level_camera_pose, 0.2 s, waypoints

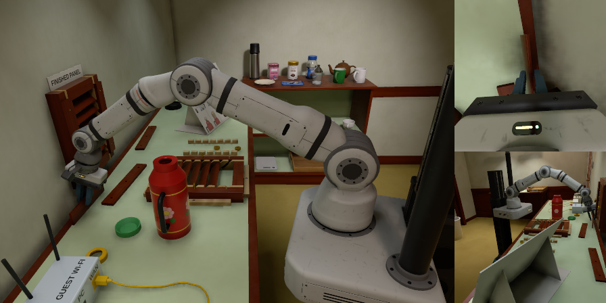R -470 558 816, -31 95 4, -94 -31 13, 18. Base. Camera 1401, -1 44 90, 100 3 0
R382640454469595504406469513018 B500500500

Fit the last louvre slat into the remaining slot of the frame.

R382640454469595504406469513000
